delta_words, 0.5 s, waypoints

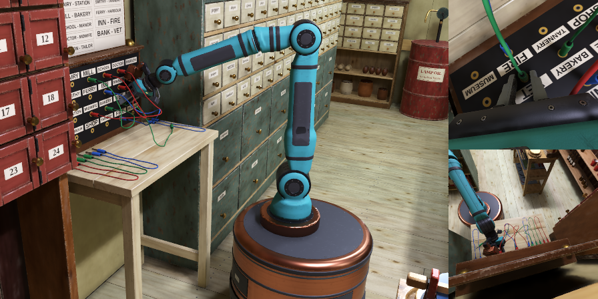R -389 538 1873, -79 60 9, -38 -37 -85, 27. Camera 678, 1 36 93, 100 -4 0

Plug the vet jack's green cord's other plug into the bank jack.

R right 33 up 9 near 14 tipaway 0
